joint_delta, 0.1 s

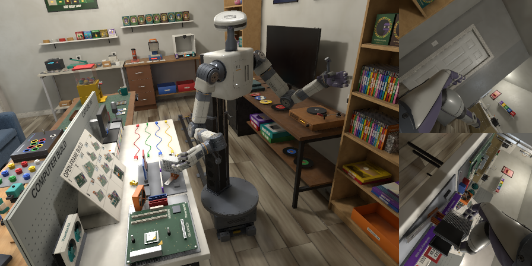R joints -13 9 28 113 -62 -94 -11, 190 -588 100, -85 -48 -23, 51 -86 -10, 62, tips 15 8 124, 24 86 125, 7 84 126, -10 41 60, -22 40 54. L joints 36 16 -16 98 87 -35 43, 621 32 430, -2 -98 17, -98 -1 -19, 96, tips 15 12 123, 21 -106 124, 4 -106 125, -13 -107 122, -28 -104 102. Torso joints 761. Base. Camera 1047 -1182 740, -68 60 -43, 69 72 -8

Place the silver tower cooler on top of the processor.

R501497510512517502498499t500501500i500499500m500500500r500499505l500501504 B500500500
